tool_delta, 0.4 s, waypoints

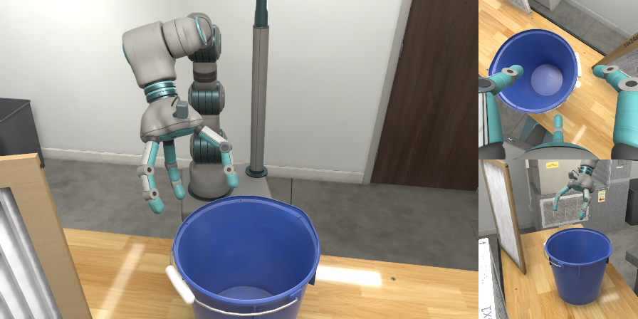R -93 442 579, 28 82 -49, -95 30 -4, 147, tips 0 -83 179, 72 42 179, -72 42 179. Camera 810, 0 54 84, 100 0 0

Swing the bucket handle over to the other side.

R555503556473493549499t500500500i500499499m500500499
